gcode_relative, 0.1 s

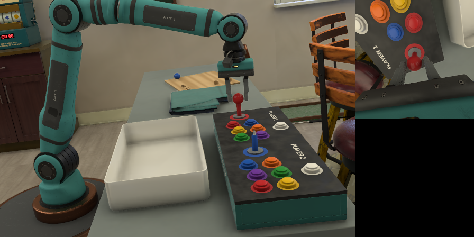R 737 -303 880, 0 0 -100, -94 33 0, 42. Base. Camera 393 -1473 1238, 11 94 -32, 98 -16 -12

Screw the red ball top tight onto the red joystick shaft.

G91 G1 X0.2 Y-0.2 Z-0.3 A0.0 B0.0 C0.0 S36.2
